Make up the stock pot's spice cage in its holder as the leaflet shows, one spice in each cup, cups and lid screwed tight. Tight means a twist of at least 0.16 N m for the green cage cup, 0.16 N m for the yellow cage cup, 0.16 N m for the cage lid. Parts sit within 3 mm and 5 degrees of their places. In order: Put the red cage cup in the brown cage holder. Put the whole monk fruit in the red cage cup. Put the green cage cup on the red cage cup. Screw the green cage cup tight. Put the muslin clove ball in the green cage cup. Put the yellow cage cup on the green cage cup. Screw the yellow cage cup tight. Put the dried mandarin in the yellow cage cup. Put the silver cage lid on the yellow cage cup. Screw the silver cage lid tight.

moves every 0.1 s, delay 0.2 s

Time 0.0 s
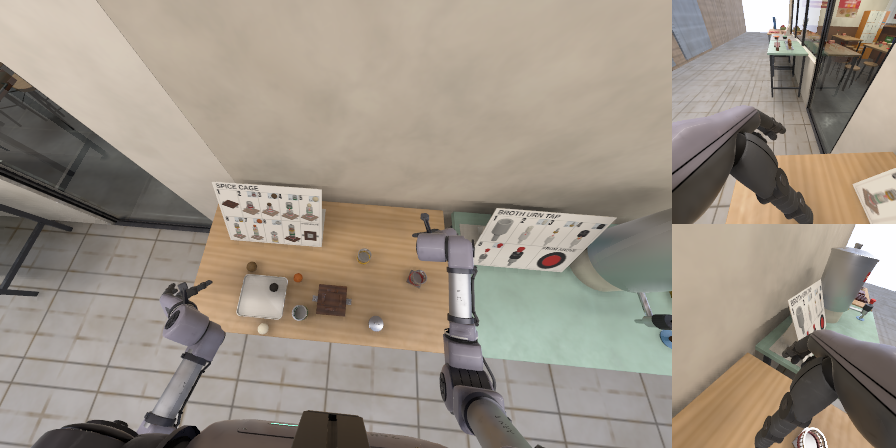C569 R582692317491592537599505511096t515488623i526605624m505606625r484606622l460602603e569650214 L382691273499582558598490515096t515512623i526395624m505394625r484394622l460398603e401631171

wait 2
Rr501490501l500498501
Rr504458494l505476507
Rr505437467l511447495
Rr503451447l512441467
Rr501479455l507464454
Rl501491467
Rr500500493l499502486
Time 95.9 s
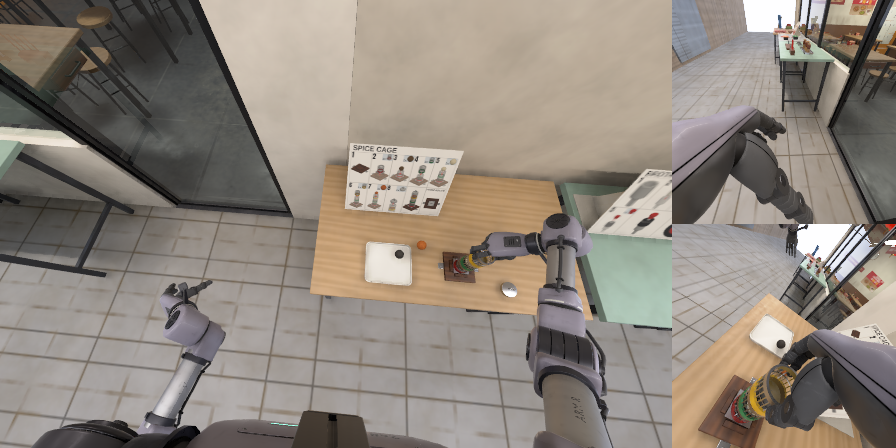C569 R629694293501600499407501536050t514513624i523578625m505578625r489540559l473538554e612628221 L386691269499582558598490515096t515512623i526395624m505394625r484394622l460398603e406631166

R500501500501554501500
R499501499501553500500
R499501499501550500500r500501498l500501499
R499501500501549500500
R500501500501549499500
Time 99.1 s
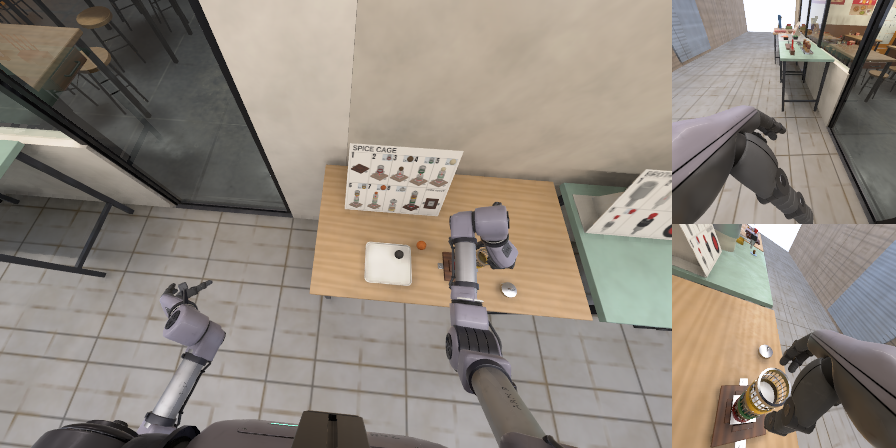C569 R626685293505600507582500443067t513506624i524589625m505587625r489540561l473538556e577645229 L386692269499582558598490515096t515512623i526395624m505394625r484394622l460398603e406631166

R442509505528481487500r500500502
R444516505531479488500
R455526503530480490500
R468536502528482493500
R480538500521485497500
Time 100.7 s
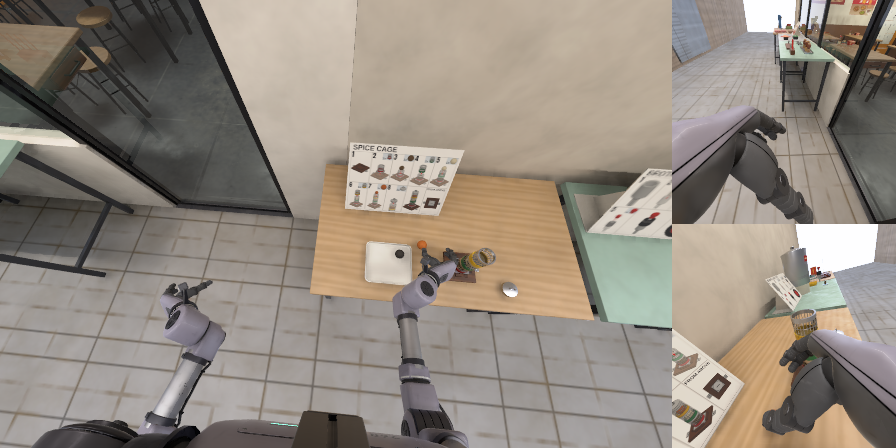C569 R591703299507564577600500491066t515507624i524587625m505587625r489540566l473538559e550655188 L386694269499582558598490515096t515512623i526395624m505394625r484394622l460398603e406635166

R500522500e501520500 L500523500e502521500
R500521500e501520500 L500521500e500521500
R500520500e500520500 L500519500e499520500
R500519500e500520500 L500519500e499520500
R500517500e500520499 L500518500e498519500
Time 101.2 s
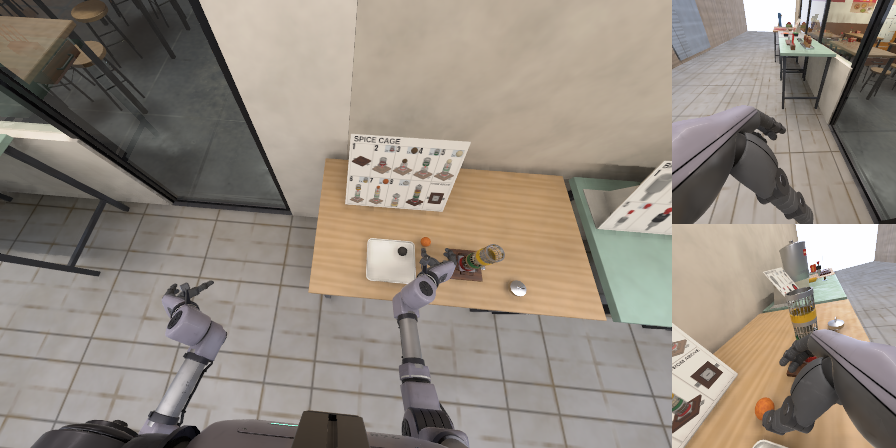C569 R587705299507564577600500490066t515507624i524587625m505587625r489540566l473538559e546656188 L382696270500582558599490514096t515512623i526395624m505394625r484394622l460398603e402636167

R500513500e499519498 L500513500e496517499
R500505500
hold
hold
hold
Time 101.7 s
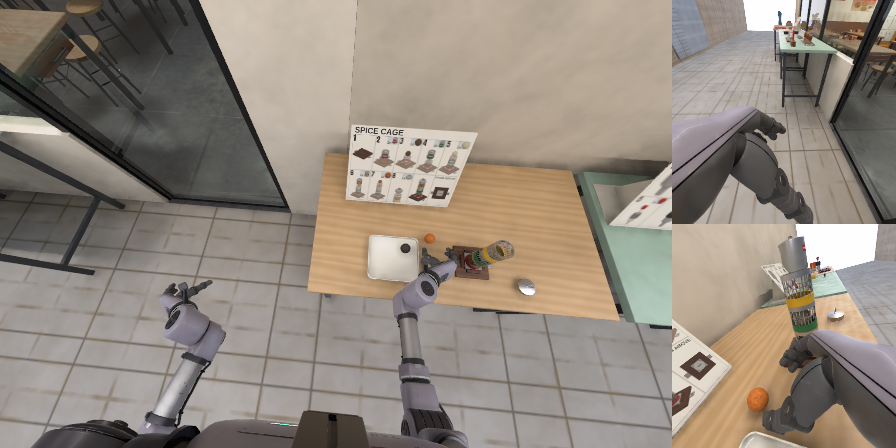C570 R589702295508564577599500490066t515507624i524587625m505587625r489540566l473538559e546654184 L383693267500582558599490514096t515512623i526395624m505394625r484394622l460398603e402633164

hold
R501509509
R502517520
R503521527
R502522527
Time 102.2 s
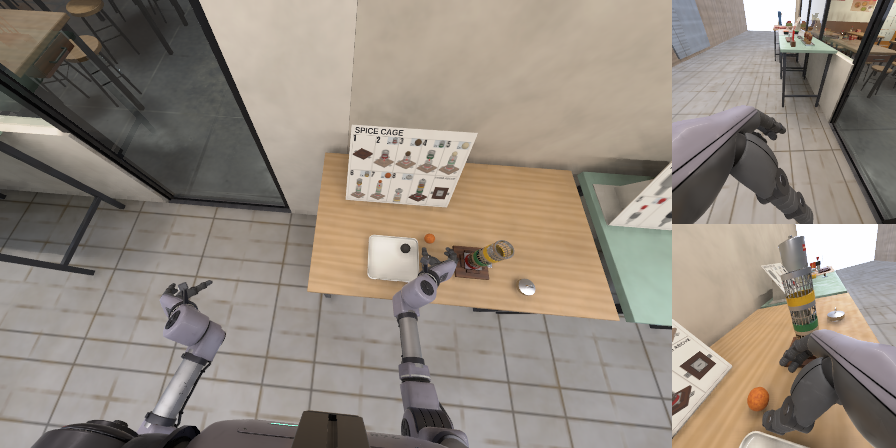C570 R589705297508564577599500490066t515507624i524587625m505587625r489540566l473538559e548654189 L383693267500582558599491514096t515512623i526395624m505394625r484394622l460398603e402633164

R502521523500500500500
R501516518
R501508509
hold
Rt498499500
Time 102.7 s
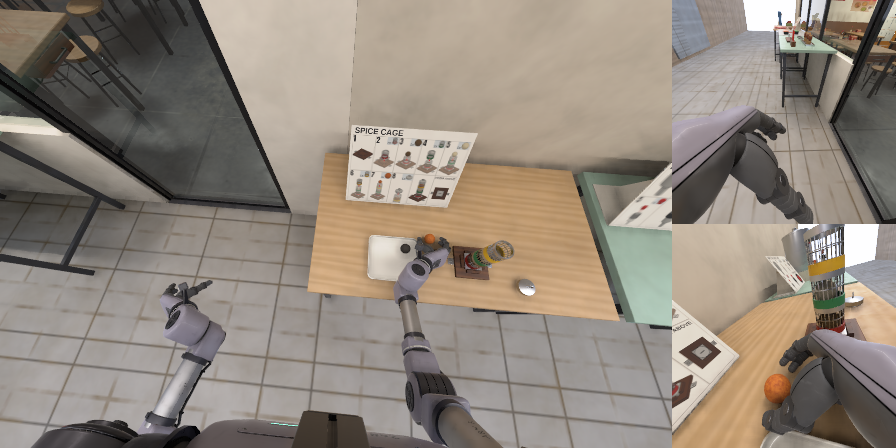C570 R590715310508563577599500490065t516507624i524587625m505587625r489540566l473538559e551654203 L383693267500582558599490514096t515512623i526395624m505394625r484394622l460398603e402633164

hold
Rt498502500i500497500m500498500
Rt498506500i499494500m500495500
Rm500495500
R500501500t499505500i499495500m500495500
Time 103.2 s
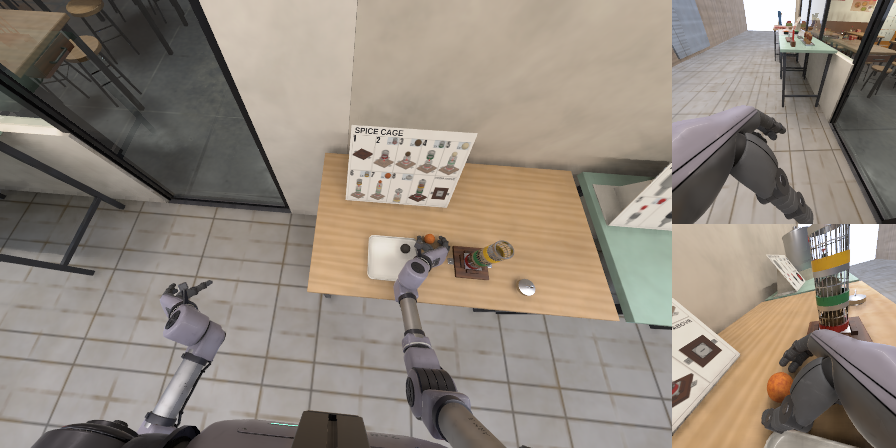C570 R590715310508564577599500490060t516510624i524584625m505585625r489540566l473538559e551654203 L383693267500582558599490514096t515512623i526395624m505394625r484394622l460398603e402633164

Rt499504500i500495500m500495500
Rt499504500i500495500m500495500
Rt499504500i500495500m500495500
Rt500504500i500495500m500495500
Rt500504500i500495500m500495500
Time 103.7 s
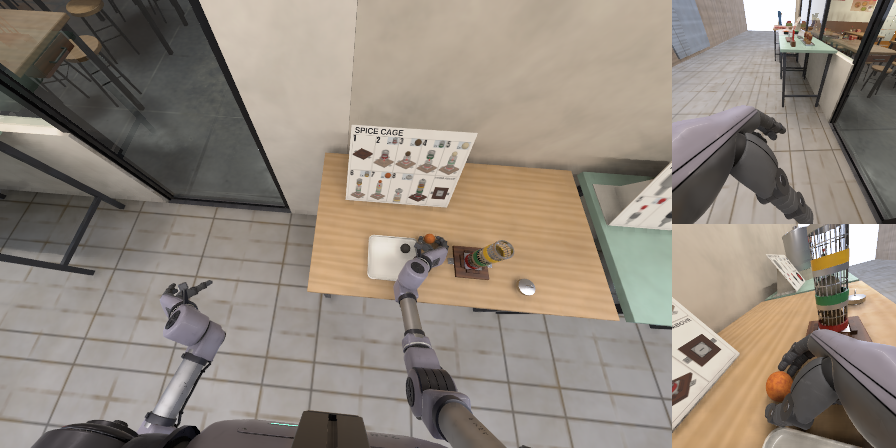C570 R590715310508564577599500490046t515516624i523576625m505577625r489540566l473538559e551654203 L383693267500582558599490514096t515512623i526395624m505394625r484394622l460398603e402633164

Rt500504500i500495500m500495500
Rt500504500i500496500m500495500
Rt500504500i500496500m500495500
Rt500499500i500501500m500495500
Ri500501500m500495500
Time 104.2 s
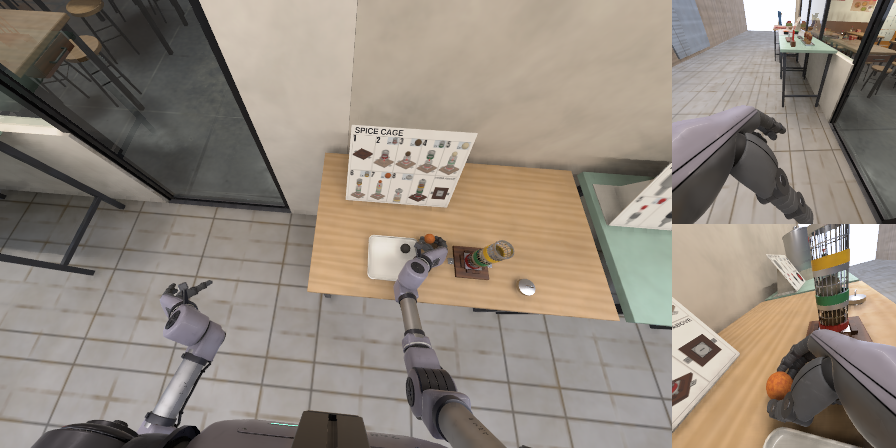C570 R591715310508564577599500490034t515520624i523570625m505569625r489540566l473538559e551654203 L383693267500582558599490514096t515512623i526395624m505394625r484394622l460398603e402633164

Rt500505499i500497499m500499499
Rt501512498i500494499m500498498r500501498l500500498
R500498500r500500497
R500488500m500496499r500500497l500500497
R500477500t501510498i500495499m500495499r500500497
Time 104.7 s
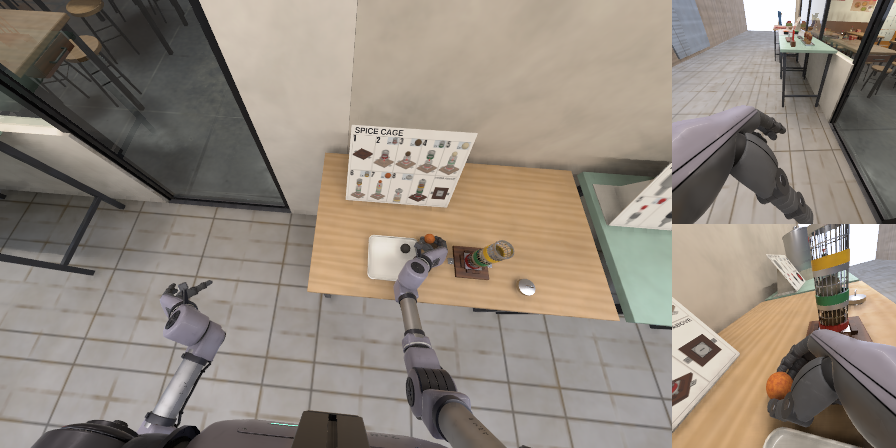C570 R591715310508564577599500490032t515522624i523570625m505568625r489540564l473538558e551654203 L383693267500582558599490514096t515512623i526395624m505394625r484394622l460398603e402633164

R500465500i500494499r500500497l500500498
R501457500r500500497l500500498
R503452499t501511498m500495498r500501497l500500498
R505452497t501513498i499493499m500494498r500501497l500501498
R507451495t501514497i499492498l500501498
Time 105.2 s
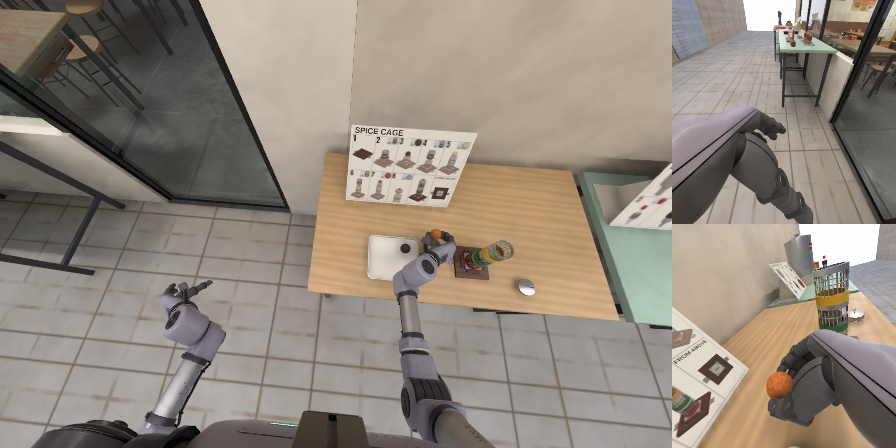C570 R591695309508564577599500490032t515522624i523570625m505568625r489540559l473538554e547654197 L383693267500582558599490514096t515512623i526395624m505394625r484394622l460398603e402633164

R510451494r500501498l500501498
R516453491l500501498
R523456487
R532463481
R538473476
